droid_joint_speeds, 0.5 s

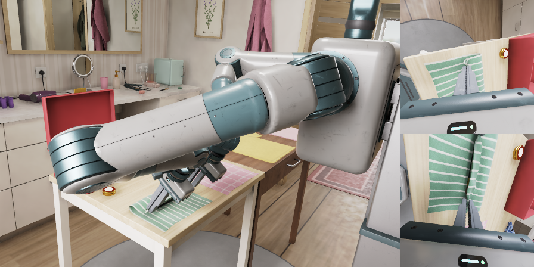R joints 91 -6 -128 117 -133 78 49, 480 71 26, 52 0 -85, 85 0 52, 7. L joints 65 53 -105 138 20 -81 6, 481 243 26, 53 -1 -85, 85 0 53, 2. Torso joints 736. Base. Camera -111 859 534, 55 -78 -30, -80 -59 7

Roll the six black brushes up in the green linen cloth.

[-0.01, 0.00, -0.01, -0.01, -0.01, 0.00, 0.00, 0.95, -0.01, 0.00, 0.00, -0.01, -0.02, 0.01, 0.00, 1.00, 0.000, 0.000, 0.000, 0.000]
